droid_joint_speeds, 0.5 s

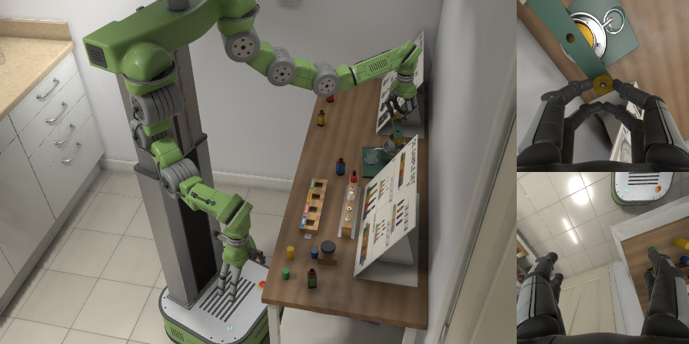R joints 20 -30 74 70 117 151 7, 414 -319 172, 0 0 -100, 0 100 0, 126, tips 18 -74 147, 18 74 147, -18 74 147, -18 -74 147. L joints 45 46 6 54 130 134 76, 493 606 174, 0 0 -100, -98 18 0, 23, tips 19 19 147, 18 -20 147, -18 -6 142, -18 7 142. Torso joints 807. Base. Camera 1014 -1020 1350, -45 61 -66, 83 55 -6

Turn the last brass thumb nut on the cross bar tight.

[0.00, 0.00, 0.00, 0.00, 0.00, 0.00, 0.00, 0.00, 0.000, 0.000, 0.000, 0.000, 0.000, 0.000, 0.000, 0.000, 0.000, 0.000, 0.000, 0.000, -0.05, -0.08, 0.20, -0.16, 0.05, -0.06, -1.97, 0.93, 0.000, 0.007, 0.003, 0.000, -0.008, 0.004, 0.000, -0.009, 0.005, 0.000, 0.009, 0.005, 0.000, 0.000, 0.000, 0.000]
